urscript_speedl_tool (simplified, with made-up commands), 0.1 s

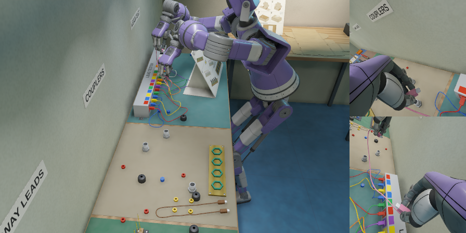R -79 690 1524, -1 100 0, -62 -1 -78, 8, tips 15 34 124, 23 58 125, 6 57 125, -10 43 55. L -46 692 1225, -3 100 -1, 62 3 78, 8, tips 15 -34 124, 24 -57 125, 6 -58 125, -10 -43 56. Base. Camera 966, 0 60 80, 100 1 0

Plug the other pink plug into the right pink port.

right: speedl(in_tool([0.000, 0.000, 0.000, 0.00, 0.00, 0.00]), a=5)
right: rq_move(255)
right: set_thumb([0.000, 0.000, 0.000])
right: set_index([0.000, 0.000, 0.000])
right: set_middle([0.000, 0.000, 0.000])
right: set_ring([0.000, 0.000, 0.000])
left: speedl(in_tool([0.000, 0.000, 0.000, 0.00, 0.00, 0.00]), a=5)
left: rq_move(255)
left: set_thumb([0.000, 0.000, 0.000])
left: set_index([0.000, 0.000, 0.000])
left: set_middle([0.000, 0.000, 0.000])
left: set_ring([0.000, 0.000, 0.000])
set_base([-0.016, -0.029, -0.05])
